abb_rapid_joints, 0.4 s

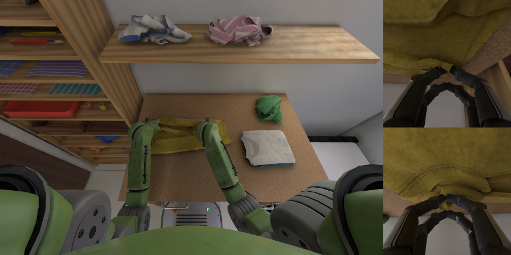R joints -25 -18 34 99 132 95 89, 537 -77 844, 64 -7 -77, 10 100 0, 0, tips 18 -9 144, 18 5 143, -18 5 143, -18 -5 143. L joints 1 -16 22 110 20 -86 -59, 551 222 839, 67 8 -73, -12 99 0, 0, tips 18 11 147, 18 -5 147, -18 -5 144, -18 5 144. Torso joints 669. Base. Head 0 57. Camera 109 3 1502, 53 0 -85, 0 -100 0
T_ROB_R: MoveAbsJ [-25.0,-17.9,33.7,99.2,131.6,95.5,89.1], vmax, fine, tool0;
T_ROB_R: g_MoveTo 0.0;
T_ROB_R: Set_thumb [18.0,-9.3,144.2];
T_ROB_R: Set_index [18.4,5.3,142.8];
T_ROB_R: Set_middle [-18.4,5.0,143.0];
T_ROB_R: Set_ring [-18.4,-4.7,143.3];
T_ROB_L: MoveAbsJ [0.6,-16.5,21.8,109.7,20.5,-85.7,-59.2], vmax, fine, tool0;
T_ROB_L: g_MoveTo 0.0;
T_ROB_L: Set_thumb [17.7,10.7,147.4];
T_ROB_L: Set_index [18.4,-4.8,146.9];
T_ROB_L: Set_middle [-18.4,-4.7,144.4];
T_ROB_L: Set_ring [-18.4,4.8,144.2];
Set_torso [669.3];
Set_base [0.0,0.0,0.0];
Set_head [0.0,57.3];

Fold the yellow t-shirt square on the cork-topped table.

T_ROB_R: MoveAbsJ [-25.0,-18.6,34.0,100.0,131.4,95.9,88.8], vmax, fine, tool0;
T_ROB_R: Set_thumb [18.2,10.8,133.1];
T_ROB_R: Set_index [18.4,-21.3,125.9];
T_ROB_R: Set_middle [-18.4,-21.2,126.6];
T_ROB_R: Set_ring [-18.4,21.9,126.8];
T_ROB_L: MoveAbsJ [0.2,-17.8,22.6,111.0,21.3,-88.5,-57.8], vmax, fine, tool0;
T_ROB_L: Set_thumb [18.8,-16.4,131.3];
T_ROB_L: Set_index [18.4,27.5,122.9];
T_ROB_L: Set_middle [-18.4,25.8,124.4];
T_ROB_L: Set_ring [-18.4,-25.6,124.3];
Set_base [0.2,-0.2,0.0];
